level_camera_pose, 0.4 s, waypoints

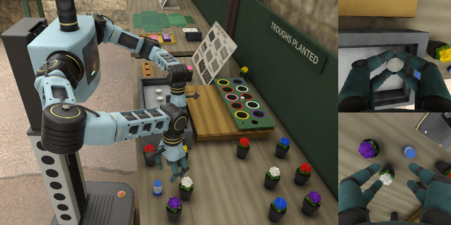R 22 710 655, 0 100 1, -61 -1 80, 48, tips 19 -33 131, 19 32 131, -19 32 131, -19 -32 131. L 54 748 974, 4 99 -14, 13 -14 -98, 7, tips 19 12 130, 19 -11 130, -19 -11 131, -19 11 130. Base. Camera 862, 1 59 81, 100 -2 0
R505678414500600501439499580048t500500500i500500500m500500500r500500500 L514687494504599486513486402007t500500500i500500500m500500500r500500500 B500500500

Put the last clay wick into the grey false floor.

R505678414500600501439499580049i500501501m500501501r500499501 L514695494504599486513486402000t500495499i500511495m500512494r500490496
